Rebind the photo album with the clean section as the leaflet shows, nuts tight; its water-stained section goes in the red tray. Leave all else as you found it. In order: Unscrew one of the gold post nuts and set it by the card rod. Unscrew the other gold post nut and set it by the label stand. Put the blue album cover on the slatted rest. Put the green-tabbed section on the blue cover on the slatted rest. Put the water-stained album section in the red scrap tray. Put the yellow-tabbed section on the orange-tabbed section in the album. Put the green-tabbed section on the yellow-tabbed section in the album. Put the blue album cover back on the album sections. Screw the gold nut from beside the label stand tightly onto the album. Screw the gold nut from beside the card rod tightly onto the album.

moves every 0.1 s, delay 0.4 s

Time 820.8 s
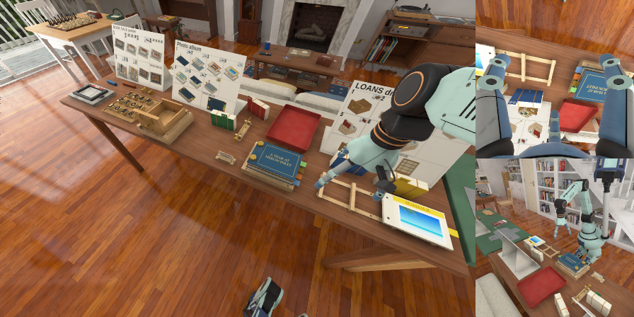C553 R574594305500600501428500569142t500418647i571541647m429541647e553510223 E544554

hold
E491500
E468501
E435502
E402503
E378503
E366503
E370503
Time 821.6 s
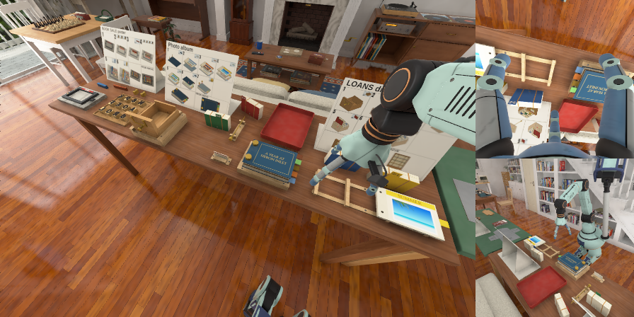C553 R569594310500600501423500564142t500418647i571541647m429541647e553510227 E540554

E388503
E419502
hold
hold
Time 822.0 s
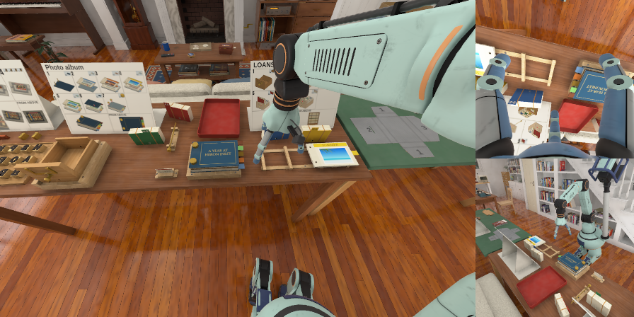C554 R520594334500600501402500517142t500418647i571541647m429541647e548509253 E510554

hold
hold
hold
hold
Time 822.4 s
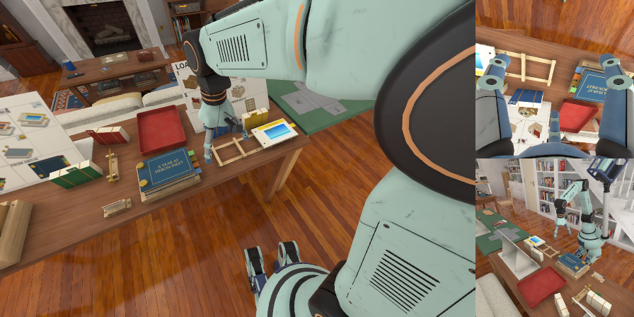C555 R485593335500600501401500484142t500418647i571541647m429541647e537509268 E491555

hold
B502501503
B511505513
B524511528
B537518543
B546523554
B550525560
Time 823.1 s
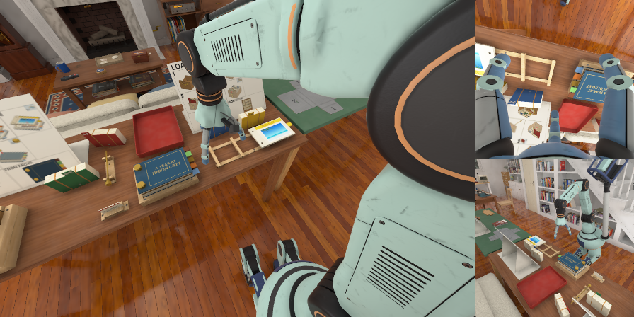C555 R483593334499600501402500482142t500418647i571541647m429541647e537509269 E490555

B550526561
B546524556
B537518544
B525512530
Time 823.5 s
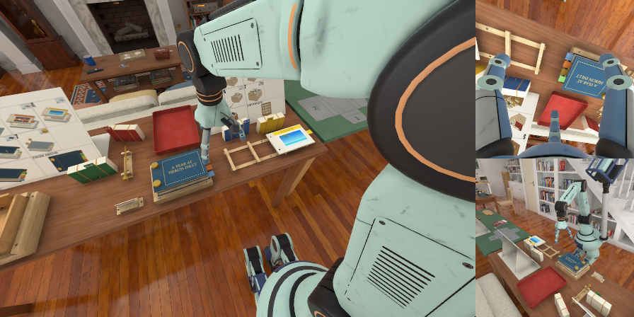C555 R483593334499600501402500482142t500418647i571541647m429541647e537509269 E490555

B511505514
hold
hold
hold
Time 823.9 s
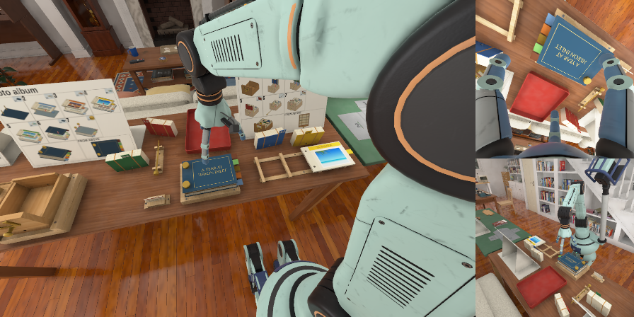C555 R484594334500600500402500482142t500418647i571541647m429541647e537509268 E490555

hold
hold
hold
R494504493500506500500t500503500i497498500m503498500
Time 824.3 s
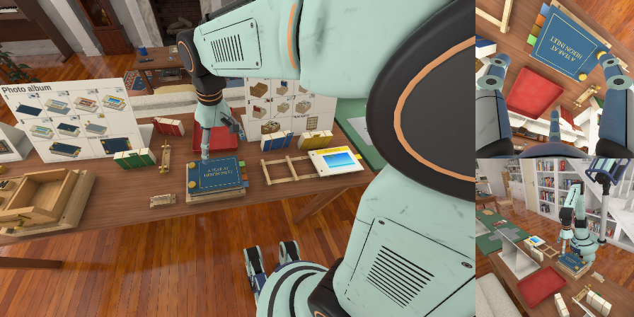C555 R483593334500600501402500482142t500418647i571541647m429541647e536509269 E490555

R487508486500512500500t500512500i490494500m510494500
R483510481500515500500i490494500m510494500
R483511480500516500500t500510499i491495499m509495499
R482511480500516500500t500507499i491495499m509495499
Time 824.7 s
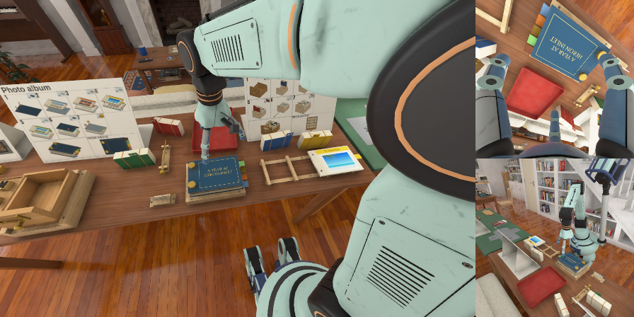C555 R483593334500600501402500482142t500418647i571541647m429541647e537509269 E490555

R482511480500516500500t500506500i490495500m510495500
R481512479500517500500t500506500i489494500m511494500
R482512479499517500500t500506500i489494500m511494500
R482511480499517500500t500507500i490494500m510494500
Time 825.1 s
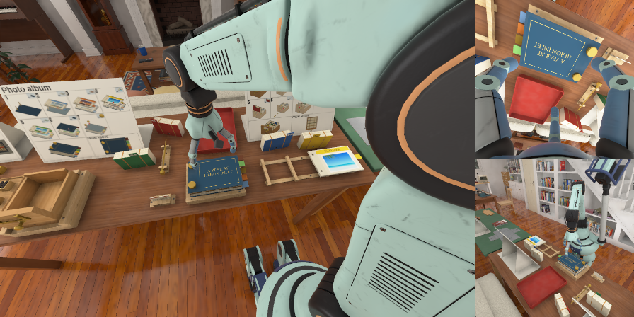C555 R477597327500600501400500503123t500430647i560534647m440534647e535509268 E490555

R483511481500516501500t500508500i490494500m510494500
R485510482500514501500t500509500i490494500m510494500
R487508485500511500500t500509500i490494500m510494500
R493504492500507500500t500509500i490494500m510494500
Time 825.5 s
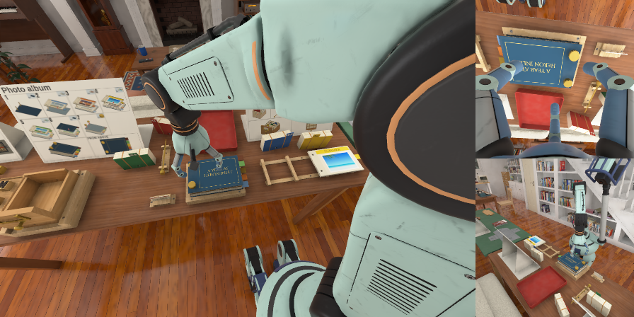C555 R469603318500600501404500528099t500438646i548528647m452528647e532509267 E490555

Rt500511500i490494500m510494500
R500500500t500512500i494497500m506497500
Rt500512500i496497500m504497500
Rt500512500i497498500m503498500
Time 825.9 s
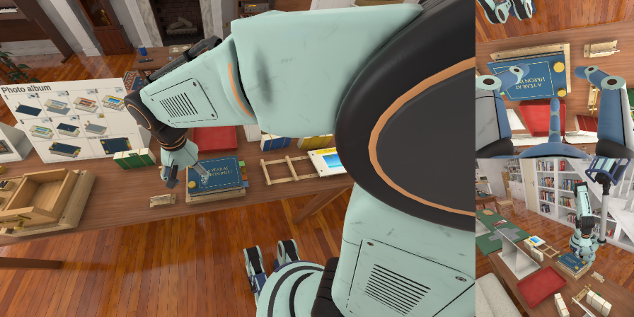C555 R462607310500600501412500548075t500448646i536521647m464521647e529510267 E490555

Rt500504499i493496498m507496498
Rt500517494i475486488m525486488
Rt500505499i494497498m506497498
Rt500519493i481489490m519489490
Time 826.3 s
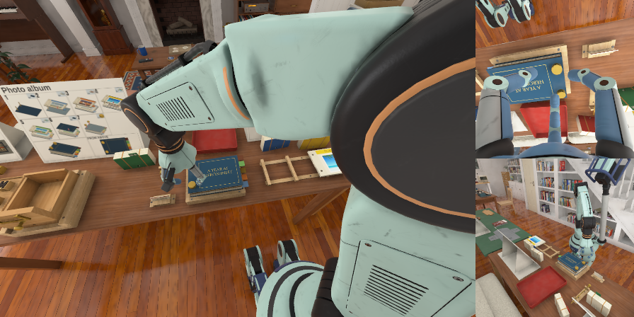C555 R462607310500600501413500550052t500462647i528516647m472516647e529510267 E490555

Rt500495503i513508506m487508506
R500500500500503500500
R500502500500518500500t500489505
R499503500500536500500
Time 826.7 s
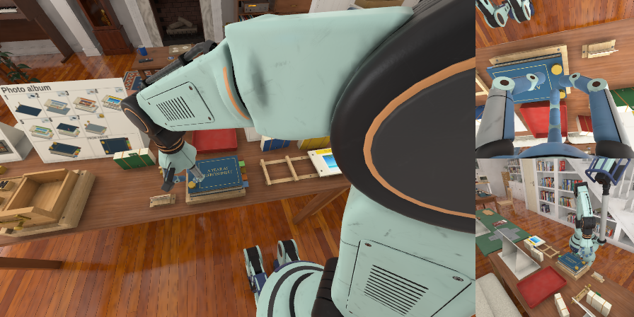C555 R462607310500600501413500550018t500476643i512507640m488507640e529510267 E490555

R499504500500545500500
R499504500500548500500
R500504501500549500500
R500504501500548500500
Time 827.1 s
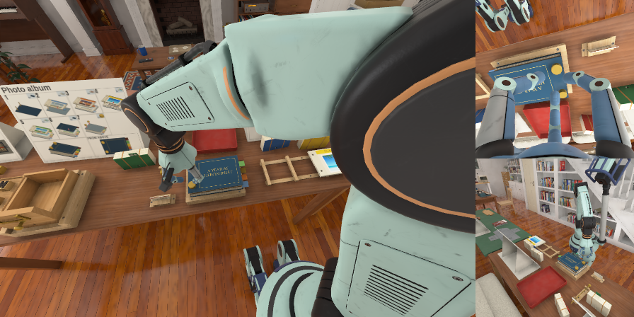C555 R462607310500600501420500560037t500472646i522513646m478513646e529510267 E490555

R500504500501549500500
R499504500501549500500
R499504500500550500500
R499505501500550500500
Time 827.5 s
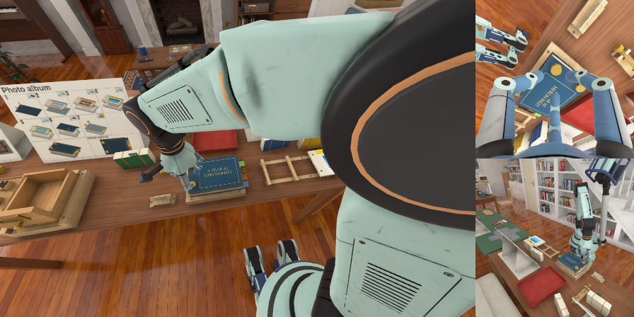C555 R461609310500600500477500597042t500471647i524515646m476515646e528511267 E490555

R500505501500548500500
R500504500501548500500
R499504500501550500500
R499504500500549500500
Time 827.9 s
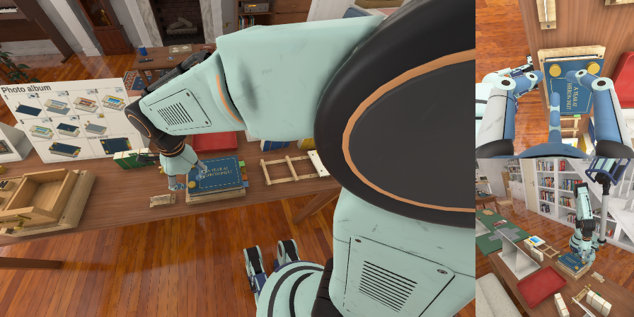C555 R461611310500600500550500587042t500471647i524515646m476515646e527511268 E490555

R500504500500546500500
R500503500500539500500
R499502500500524500500
hold
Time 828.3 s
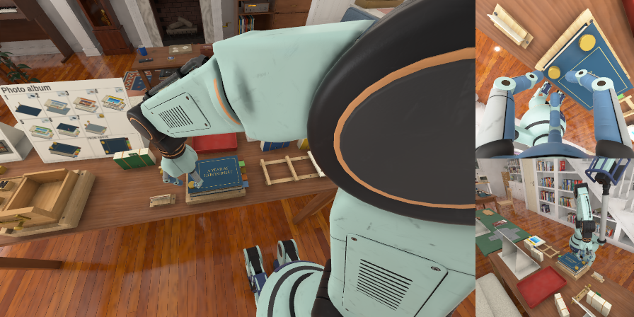C555 R461613310500600500595500532042t500471647i524515646m476515646e526512268 E490555

hold
R500500500500500500500
hold
hold
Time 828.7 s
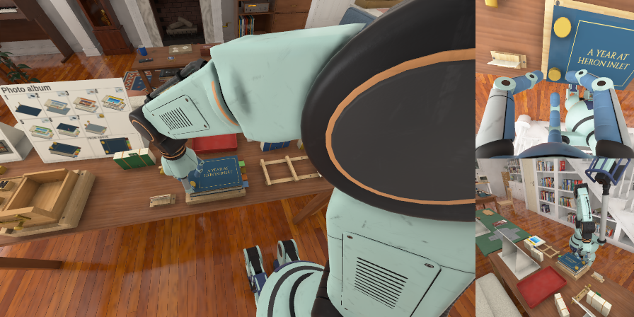C555 R460614310500600500597500477042t500471647i524515646m476515646e526512269 E490555

hold
R501508500
R501515500
R500515500
R500512500
R501509500
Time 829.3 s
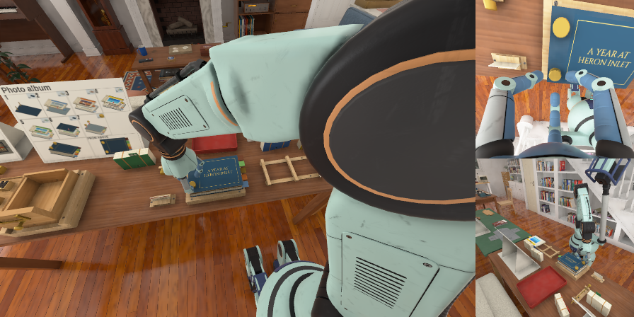C555 R460615310500600500597500476042t500471647i524515646m476515646e526512269 E490555

R501506500
R500504500
R500504500
R500503500
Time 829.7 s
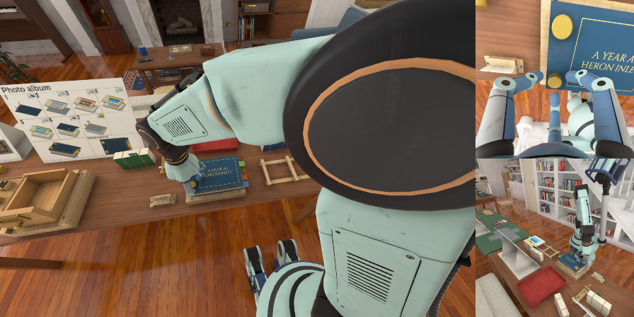C555 R461621310500600500597500476042t500471647i524515646m476515646e524513271 E490555

Ri501500501
hold
R500502499500500500500i502500501
hold
Ri502500501
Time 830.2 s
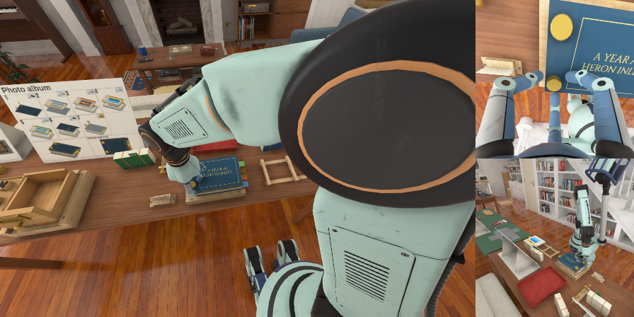C555 R461622311500600500597500476041t500471647i524515646m476515646e523514271 E490555

hold
R499501500
R499499500i502500502
hold
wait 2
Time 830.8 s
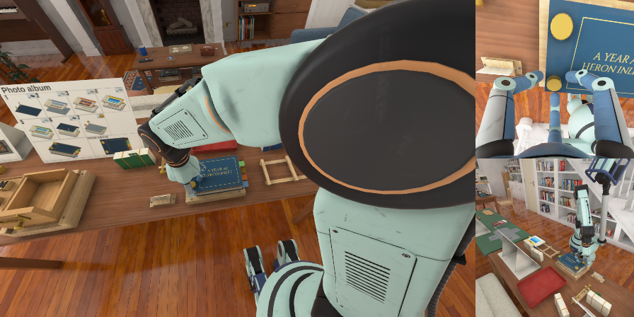C555 R461622310500600501597500476042t500471647i525514646m476515646e523514271 E490555

Rt500506500i495496500m504497500
Ri494497499
Ri494496499
Rt500506500i494497499m504498500
Rt500505500i495497500m504498500
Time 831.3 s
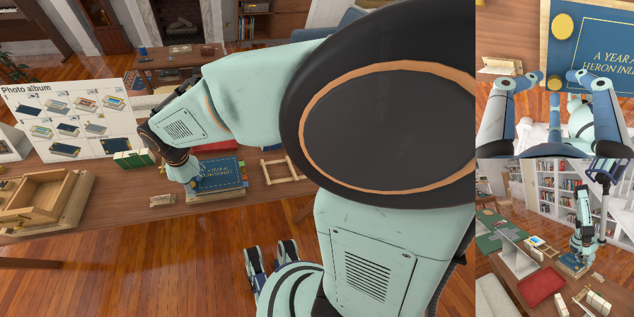C555 R460622310500600500597500476042t500471647i525515647m476515646e523514271 E490555

Rt500505500i495498500m504498500
Rt500506500i495498500m504498500
Rt500501500i495497500m504498500
Rt500502499i499499499m500499500
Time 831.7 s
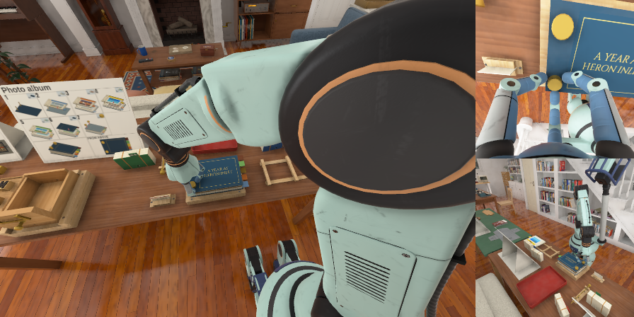C555 R460622310500600500597500476028t500479647i519511647m480512646e523514271 E490555

Rt500507496i492495495m507495496
Rt500514494i485491491m514492492
Rt500517492i480489488m519489489
R501500500500496500500
R501500500500475500500m517489490
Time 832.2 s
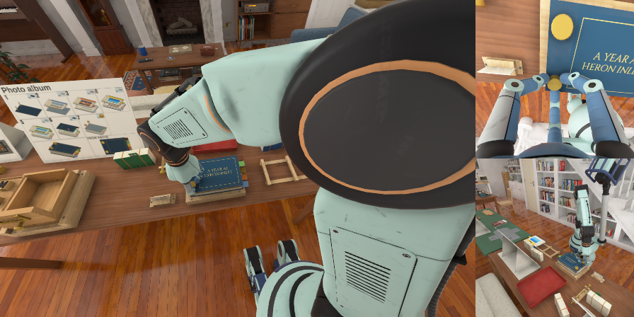C555 R460622310500600500597500476022t500481647i516509647m483510647e523514271 E490555

R500500500499453500500
R500499500499443500500i483487489m518491490
R500499500500442500500
R500499500500441500500i485486490m519492490
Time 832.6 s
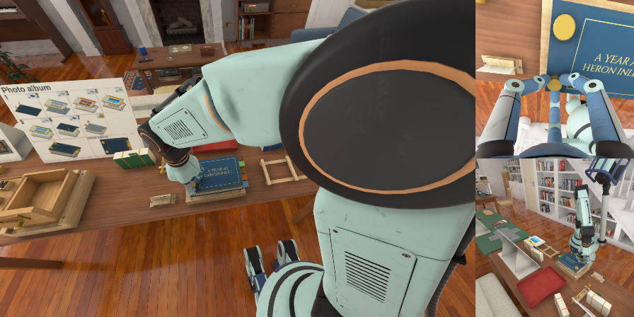C555 R461622310500600500599500483019t500483646i514509646m484509646e523514271 E490555

R500499500499441500500
R501499499499440500500
R504500498499440500500i486491491m522490488
R508500497499439499500
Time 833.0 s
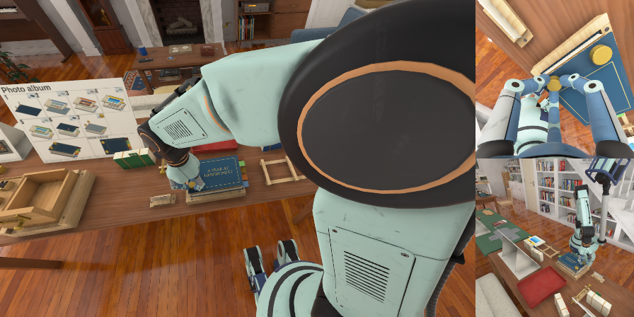C555 R460622310500600500578500562019t500483647i513510646m483508646e523514271 E490555

R506500499499439499500i485499492m517485489
R504501500499439499500i483501493m512481491
R504500501500440500500i482502492m511480491
R504500502500440500500m511479491
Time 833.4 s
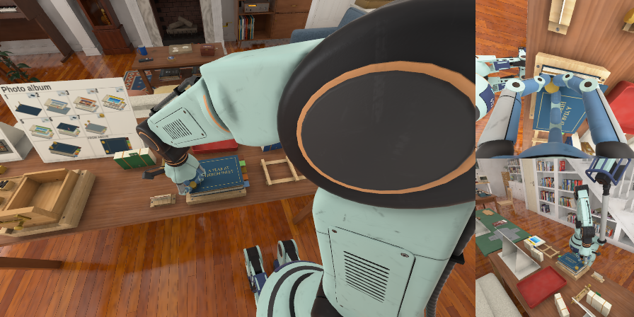C555 R460622310499600500501500600016t500483647i511499643m484514646e523514271 E490555

R503500503500440500500
R503500504500441500500
R502500505500441500500t501514493i482501492m513479490
R501500505500441500500
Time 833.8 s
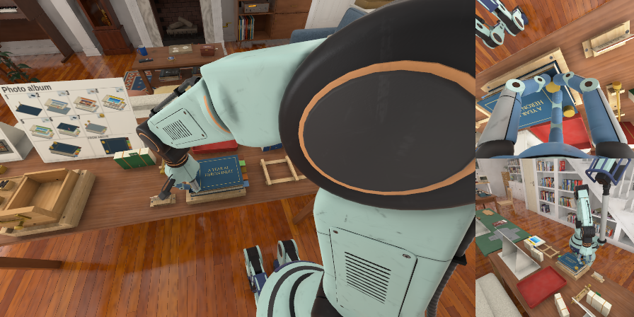C555 R460622310499600500422499563016t500484646i511500643m485514646e523514271 E490555

R500501505500441500500t501514493i482502492
R499501505500441500500t501515493i482501491m513479489
R497500505500440501500t501514493
R497500505500441501500t502514493
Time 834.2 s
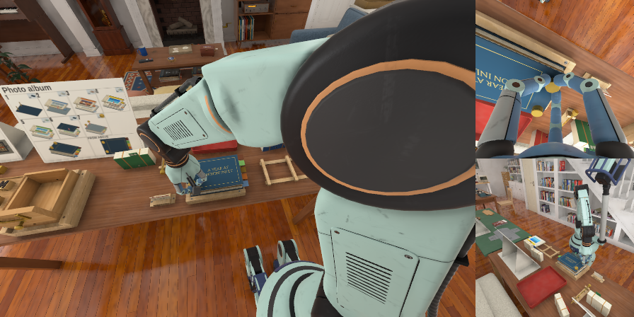C555 R461622310500600500402500478016t500483647i511501643m483513647e523513271 E490555

R496500504500441501500t502514493m516483489
R495500503500441501500t502514493i482496490m518484489
R494500502500445501500t502514493i483496490
R494500501501465501500t502514493i483495490
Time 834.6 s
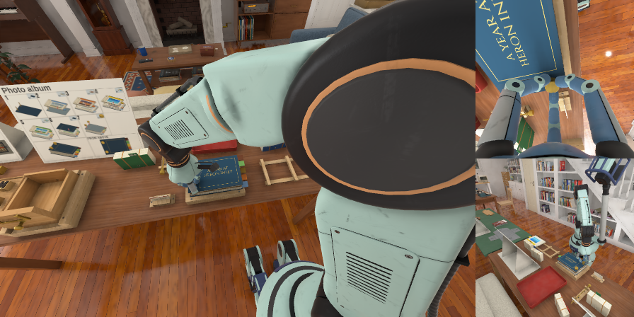C555 R461622310500600499456499410017t500483647i509504643m480509647e523514271 E490555

Rt502514493
R495501499500498501500t502514493i484496491
Rt502514493i484495491m519485489
Rt502514493
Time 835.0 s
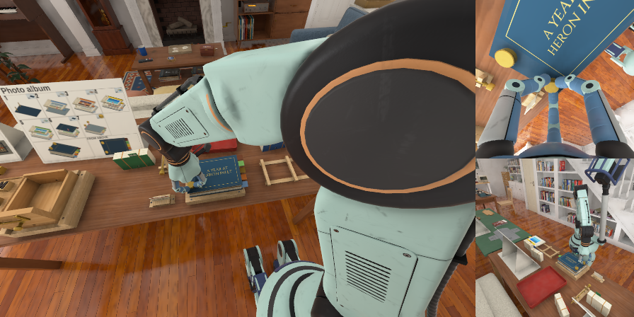C555 R461622310501600500535499406017t500483647i509504643m479509647e523514271 E490555

R495500498t502514493i485495491
Rt502510495i488497494m514488492
Rt501504499i496499498m505496498
Rt500499500i500501500m499500500
